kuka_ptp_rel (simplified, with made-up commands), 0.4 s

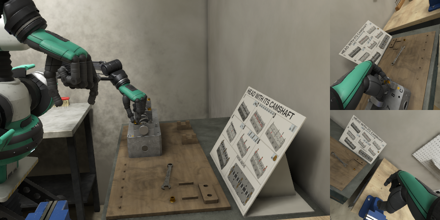R joints 110 87 -45 120 -81 107 -147, 347 -347 1215, 0 0 -100, 100 1 0, 30, tips 15 16 125, 15 78 126, 6 44 74, -10 40 66, -22 39 59. L joints 143 76 -124 131 92 -53 18, 434 176 1011, 4 -2 -100, -78 62 -4, 1, tips 15 -35 124, 17 -58 125, 6 -44 65, -10 -40 58, -21 -41 52. Torso joints 222. Base. Camera 492 -945 1341, 5 97 -26, 100 -6 -5

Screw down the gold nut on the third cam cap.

R: PTP_REL {A1 0.00, A2 -0.02, A3 0.04, A4 -0.09, A5 -0.01, A6 0.03, A7 -0.06}
R: GRIP(30.4)
L: PTP_REL {A1 -21.39, A2 -6.80, A3 19.24, A4 -17.94, A5 31.33, A6 -13.47, A7 -58.60}
L: GRIP(0.0)
L: SET_middle({middle_x 0.0, middle_y -1.1, middle_z -0.9})
